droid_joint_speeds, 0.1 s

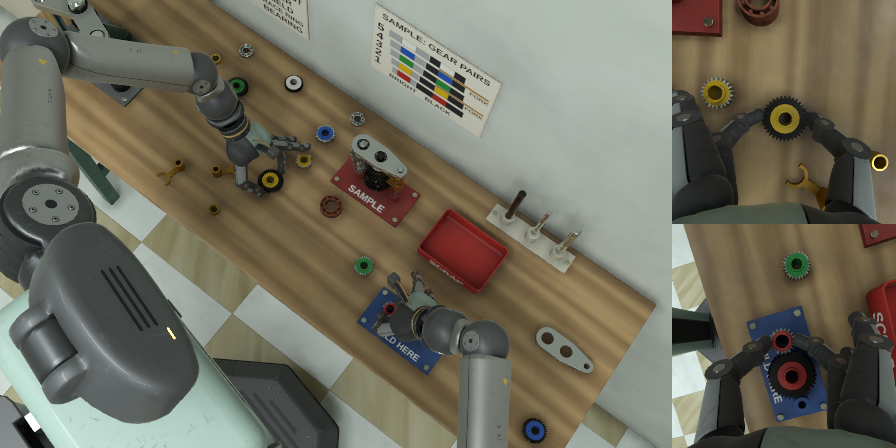R joints 35 34 -56 97 -69 -22 127, 447 -51 56, 0 47 -88, 100 -1 0, 22, tips 0 -22 145, 23 78 145, 0 18 147, -23 78 145. L joints 57 66 -97 90 -38 11 120, 446 327 18, 8 -46 -88, -99 -17 0, 47, tips 0 34 145, 23 -99 132, 0 -30 147, -23 -99 132. Torso joints 875. Base. Camera 154 -229 1448, 22 26 -94, 76 -65 0

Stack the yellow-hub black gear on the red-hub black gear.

[0.00, 0.00, 0.00, 0.01, 0.00, 0.00, 0.00, 0.94, 0.000, 0.000, 0.000, 0.000, 0.000, 0.000, 0.000, 0.000, 0.000, 0.000, 0.000, 0.000, 0.04, 0.06, 0.03, 0.09, -0.05, -0.02, 0.03, 0.77, 0.000, -0.050, -0.010, 0.000, 0.031, 0.026, 0.000, 0.073, -0.026, 0.000, 0.031, 0.026, 0.000, 0.000, 0.000, 0.00]
